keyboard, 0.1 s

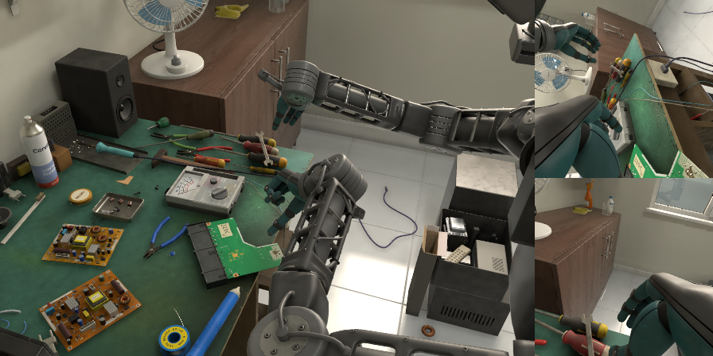R 42 663 1100, -34 93 15, 41 1 91, 32, tips 15 23 124, 21 70 125, 4 70 125, -12 71 122. L 19 693 779, -62 79 -4, 7 0 -100, 58, tips 15 3 124, 15 -96 125, 7 -44 75, -10 -40 66. Base. Camera 1538, 1 61 79, 100 -2 0

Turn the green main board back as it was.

R> x1 L> d5 f5 s7 q4 z2
